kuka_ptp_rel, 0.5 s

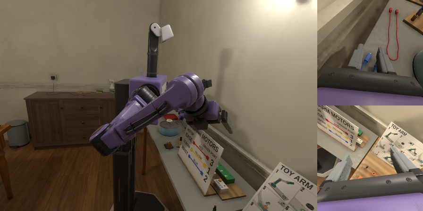R joints 140 119 80 111 77 118 -105, 361 -475 1221, 52 52 -67, 84 -42 33, 94. L joints 140 128 26 73 107 84 -134, 334 530 829, 56 -65 -51, -76 -65 0, 34. Torso joints 823. Base. Camera 248 -1018 1442, -13 95 -28, 99 16 6

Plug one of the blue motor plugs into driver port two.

L: PTP_REL {A1 2.24, A2 -0.45, A3 -2.53, A4 -2.51, A5 -0.24, A6 0.93, A7 -1.46}
L: GRIP(21.7)
